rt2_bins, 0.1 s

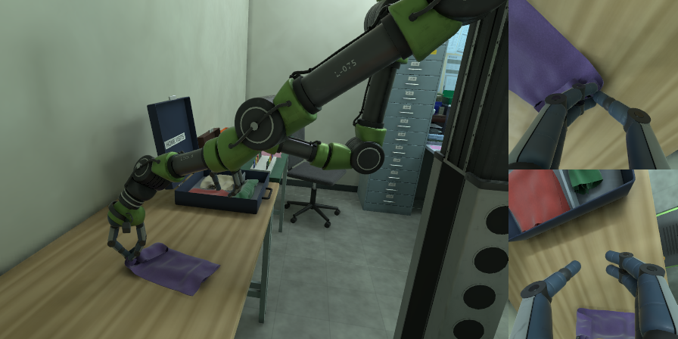R 536 -212 951, 13 -18 -97, -95 25 -17, 35, tips 0 -27 145, 12 26 147, -12 26 147. L 720 88 863, 0 1 -100, 91 41 0, 0, tips 0 8 144, 12 -2 147, -12 -1 145. Base. Camera 291 768 1356, 14 -94 -31, -99 -16 5

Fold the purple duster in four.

0 128 128 128 128 128 128 184 128 128 128 128 128 128 128 128 128 128 128 128 128 128 128 255 128 128 128 128 128 128 128 128 128 128 128 128
